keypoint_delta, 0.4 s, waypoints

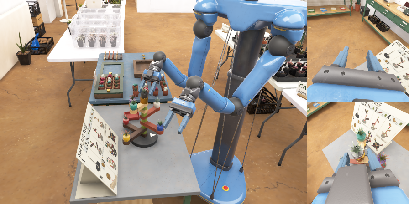R -27 667 1161, -34 62 -70, -90 0 43, 56. L 93 606 771, -44 50 -74, -86 0 51, 56. Base. Camera 989, 1 53 85, 100 -2 0

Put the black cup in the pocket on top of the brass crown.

R490473545504499498503499494 L500500500 B500500500
